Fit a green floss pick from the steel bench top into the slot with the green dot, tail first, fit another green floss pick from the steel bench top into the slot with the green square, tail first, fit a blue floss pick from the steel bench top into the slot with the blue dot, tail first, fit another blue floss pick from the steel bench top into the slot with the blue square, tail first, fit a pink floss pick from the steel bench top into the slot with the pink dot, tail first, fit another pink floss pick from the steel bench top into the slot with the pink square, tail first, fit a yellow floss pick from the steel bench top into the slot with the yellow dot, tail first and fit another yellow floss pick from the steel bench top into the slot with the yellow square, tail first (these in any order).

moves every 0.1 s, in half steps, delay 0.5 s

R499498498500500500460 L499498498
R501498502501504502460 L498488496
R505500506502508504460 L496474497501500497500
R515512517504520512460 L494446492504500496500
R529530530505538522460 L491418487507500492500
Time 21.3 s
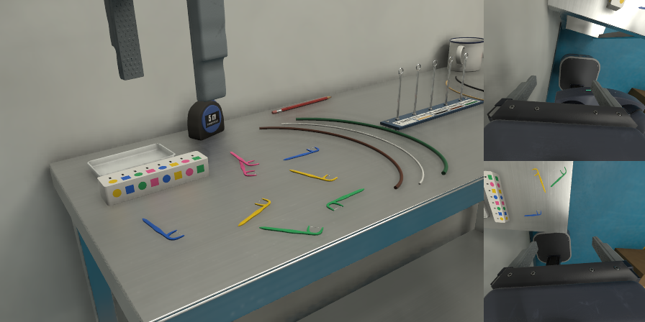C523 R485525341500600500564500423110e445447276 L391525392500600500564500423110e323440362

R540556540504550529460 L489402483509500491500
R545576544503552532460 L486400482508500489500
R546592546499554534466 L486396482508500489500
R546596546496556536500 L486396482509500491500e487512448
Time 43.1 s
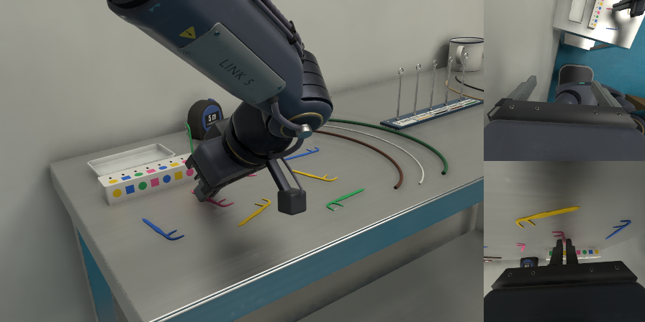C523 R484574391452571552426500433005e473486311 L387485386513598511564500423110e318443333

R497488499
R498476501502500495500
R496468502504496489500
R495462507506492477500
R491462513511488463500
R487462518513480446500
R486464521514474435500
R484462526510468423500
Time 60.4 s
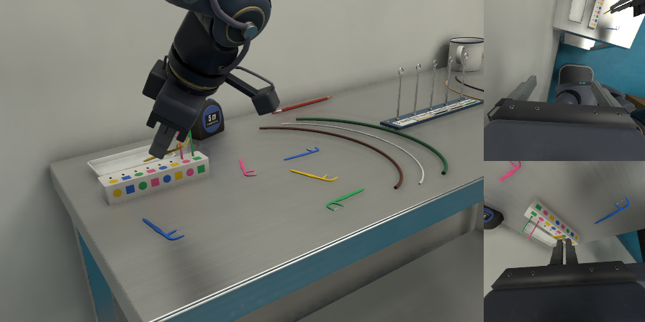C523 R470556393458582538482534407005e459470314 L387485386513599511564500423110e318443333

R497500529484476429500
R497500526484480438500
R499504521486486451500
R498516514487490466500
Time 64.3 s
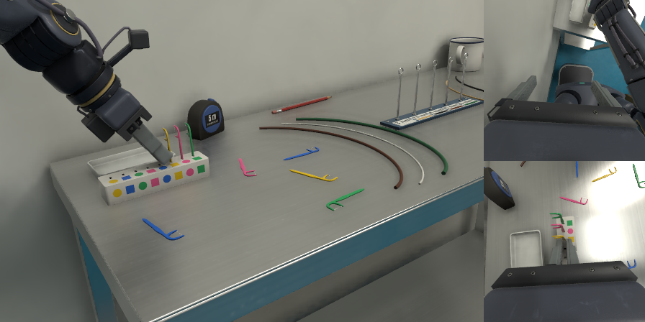C523 R469567407548583528551499414016e407470340 L387485386513598511564500423110e318443333

R489478492
R487454491
R489436492
R502428495
R517430503
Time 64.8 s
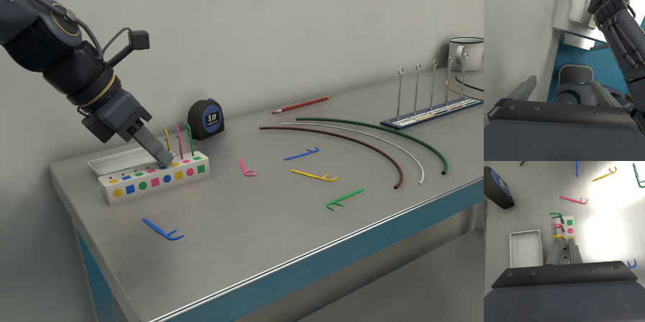C523 R469567407548583528551499414016e406469339 L387485386513598511564500423110e318443333

R539452511502502499500
R562476520503502496500
R588494527502504495500
R604498533504504494500
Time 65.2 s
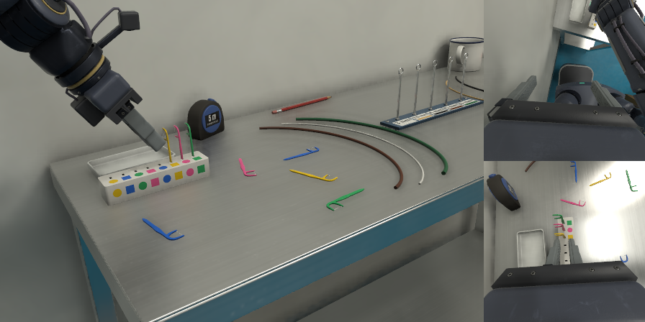C523 R467557406548583528551499414016e405463333 L387485386513598511564500423110e318443333

R617498537504502494500
R620498538506502495500
R619502536506504495500
R608510532504504494500
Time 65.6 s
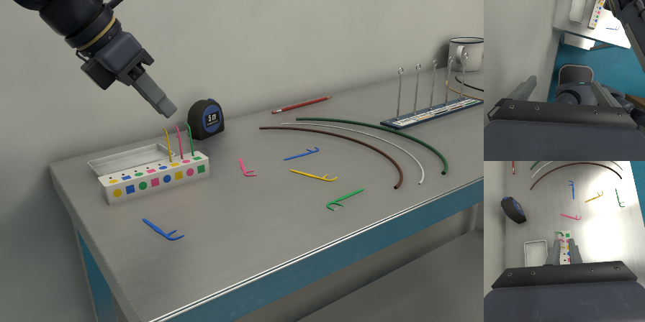C523 R475549408549582528550499414016e410463333 L387485386513598511564500423110e318443333

R589536529504502494500
R570566523
R542586512504500498500
R523590506
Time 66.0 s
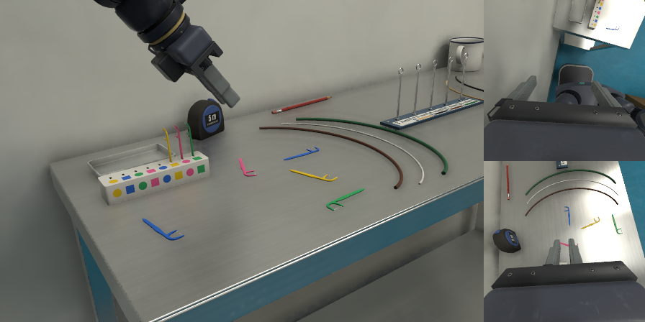C523 R501549417554579529548500412016e430477340 L387485386513598511564500423110e318443333

R506568504
R501538502
R497514499
hold
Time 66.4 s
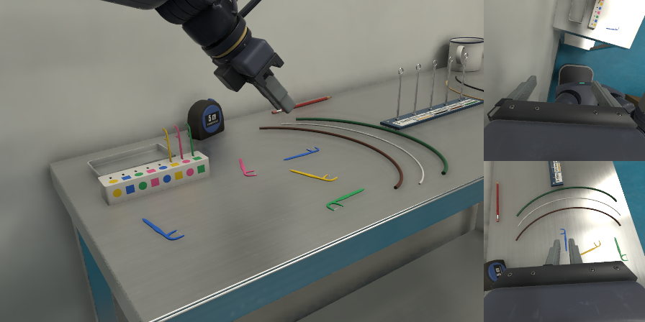C523 R518556422556578529546499411016e440490344 L387485386513598511564500423110e318443333

R499498498
hold
hold
hold
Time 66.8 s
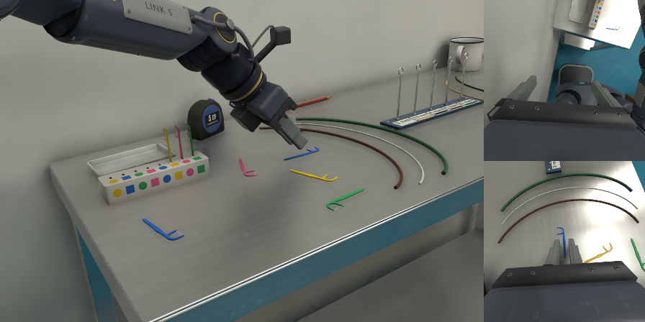C523 R521571423557577529546500411016e443501346 L387485386513598511564500423110e318443332

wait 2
R499508498
R497518499501500497500
R499518498
R500510500
hold
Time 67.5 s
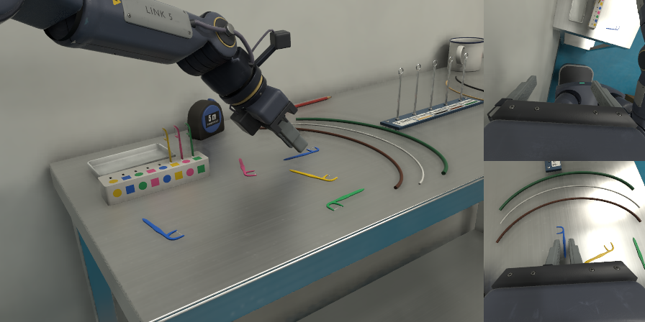C523 R521571423557577529546500411016e443501346 L387485386513598511564500423110e318443333

hold
R499500498500500500484
hold
hold
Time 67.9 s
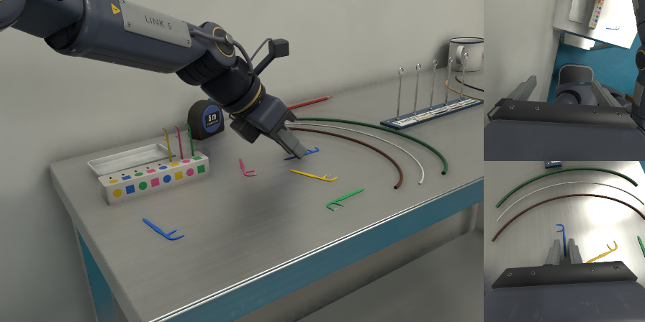C523 R521574424557576530546500411016e443503347 L387485386513598511564500423110e318443333

hold
hold
hold
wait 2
R500496496
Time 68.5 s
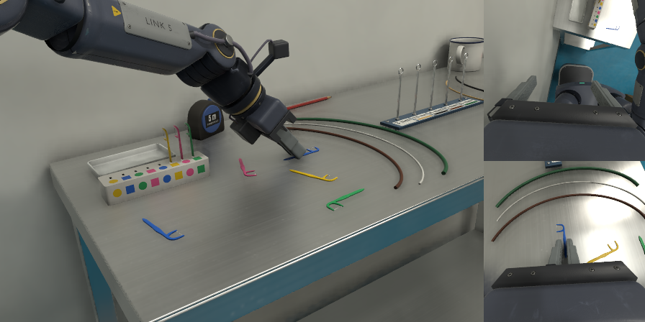C523 R521575424557576530546500411004e443503347 L387485386513598511564500423110e318443333

R500488496
R496476493498496501500
R492468488497490504500
R486464471494478505500
R476468454491466509500
R465478435488450511500
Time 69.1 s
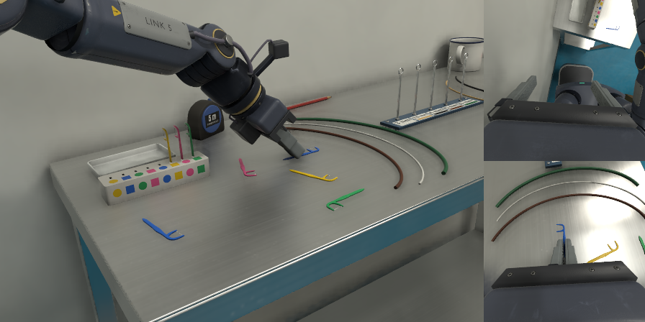C523 R521574423557576530546500411004e443502347 L387485386513598511564500423110e318443333

R454488418486436512500
R448496405488424513500
R444498403495418512500
R443498401500414509500
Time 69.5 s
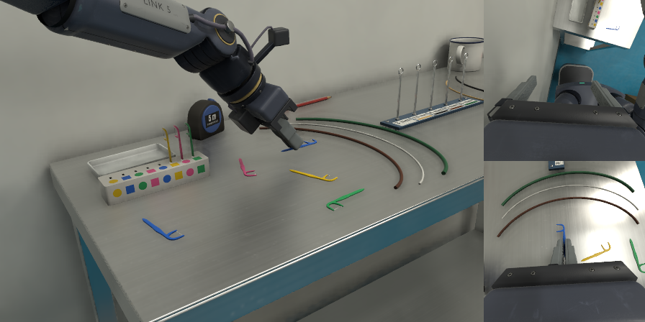C523 R519569421553578532553498415004e443494344 L387485386513598511564500423110e318443333

R443496401504414507500
R447496404510418506500
R448498407515422503500
R457504419517434503500
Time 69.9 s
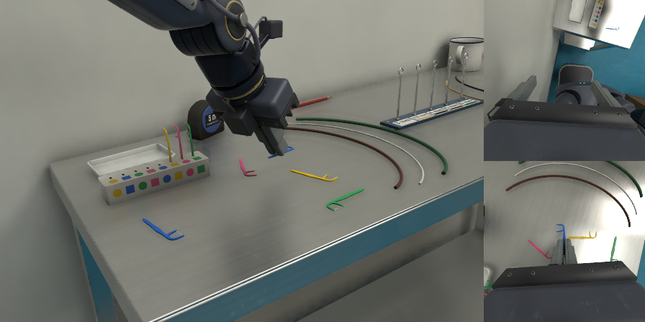C523 R510567405531585543584497446004e455476324 L387485386513598511564500423110e318443333

R465512435515448503500
R475524455513464503500
R484530472510478502500
R491528487505488502500
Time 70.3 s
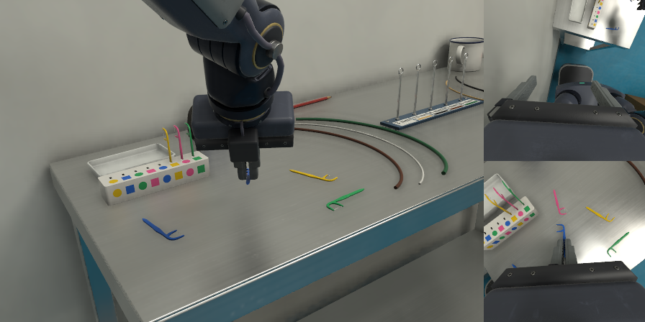C523 R498566385497584554600502503004e474475293 L387485386513598511564500423110e318443333

R495522494
R499514498
R497510499
hold
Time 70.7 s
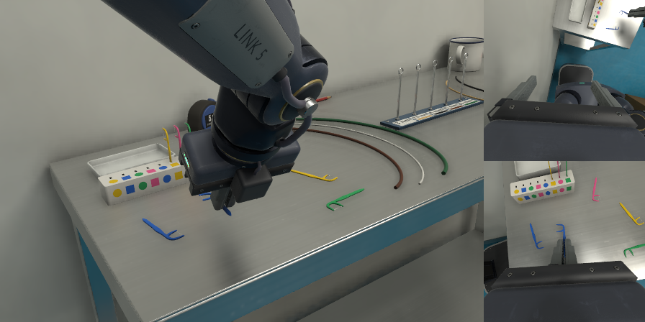C523 R491569371473577557590500543004e483486273 L387485386513598511564500423110e318443333

hold
R500498500
hold
R497498499500500500512
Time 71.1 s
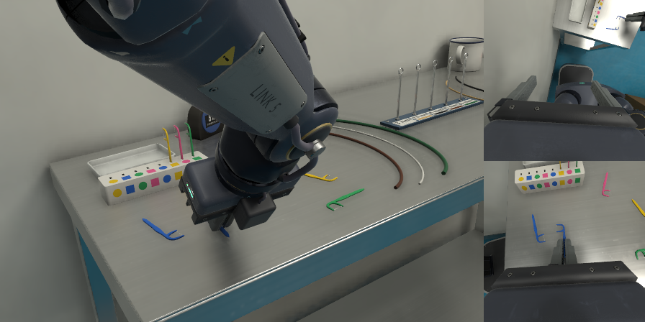C523 R490574370471576557589500546004e484489273 L387485386513598511564500423110e318443333

R497498499
hold
hold
hold
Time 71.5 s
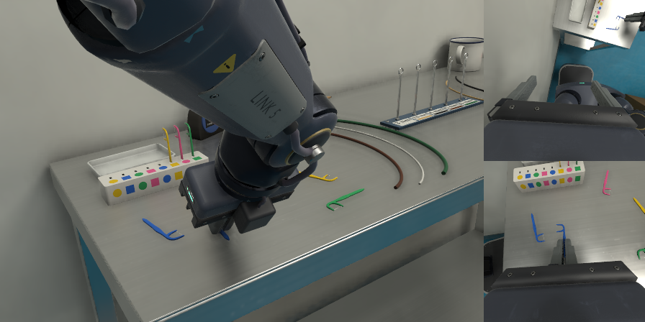C523 R490574370471576557589500546004e484489273 L387485386513598511564500423110e318443333

hold
hold
hold
R497496499
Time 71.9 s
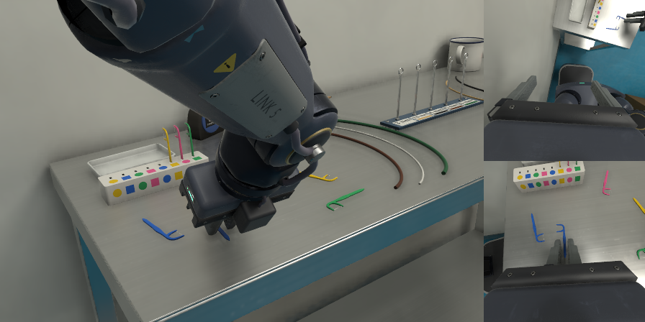C523 R490574370471576557589500546016e484489273 L387485386513598511564500423110e318443333

R499492498499500498500
R500486500496500497500
R498482501491500496500
R496482502482500491500
R497482499470500486500
R497488499458500479500
R498494501447500471500
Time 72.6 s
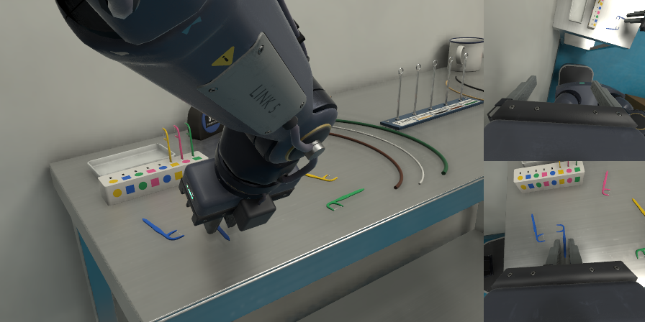C523 R490573369471577557589499546016e484487273 L387485386513598511564500423110e318443333

R498498501441500467500
R498498501435500465500
R500500500433500465500
R500500500433500465500
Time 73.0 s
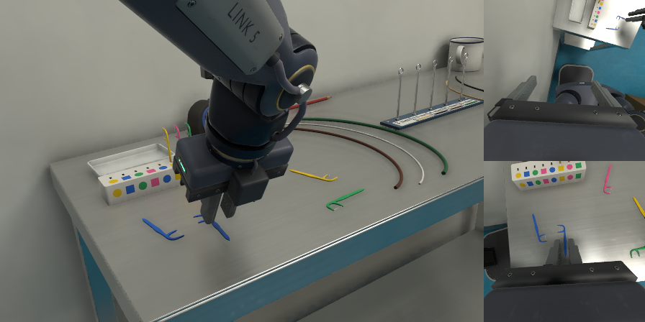C523 R490570370479589540589500546016e477477284 L387485386513598511564500423110e318443333

R499500498433500465500
R497498499433500465500
R497498499441500467500
R497500499451500473500
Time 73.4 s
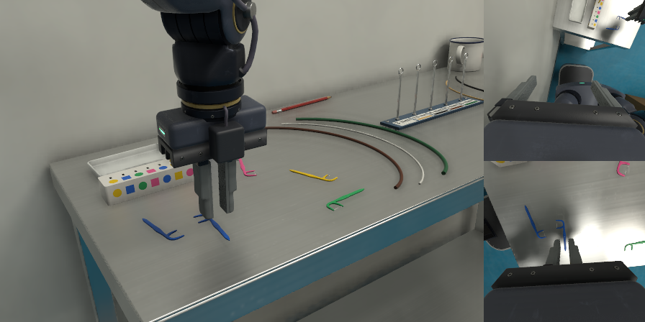C523 R490570370501600497589500546016e465472308 L387485386513598511564500423110e318443333

R498502496463500481500
R498504496475500486500
R499504498487500493500
R499506498494500496500
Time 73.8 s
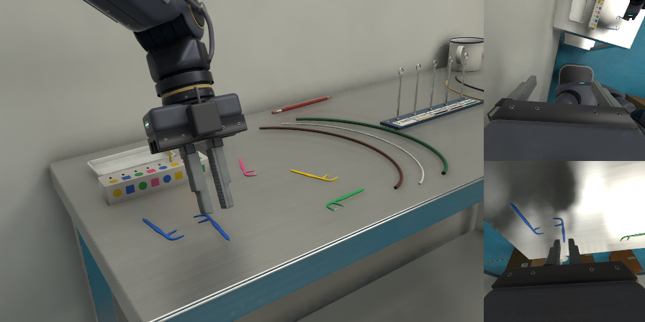C523 R490570370524585454589500546016e452483332 L387485386513598511564500423110e318443333

hold
hold
hold
hold
